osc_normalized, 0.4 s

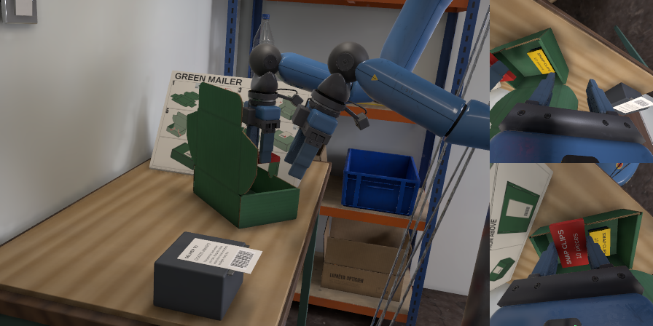R 485 -50 128, -1 0 -100, -57 82 0, 54. L 400 139 165, 35 -3 -94, -14 99 -8, 61. Base. Camera 418 1072 437, 8 -95 -28, -99 -11 7

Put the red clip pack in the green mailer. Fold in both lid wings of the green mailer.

[0.336, 0.130, -0.029, 0.004, 0.000, 0.049, -0.05, 0.125, 0.318, -0.012, 0.038, -0.178, -0.373, -0.31, 0.000, 0.000, 0.000]
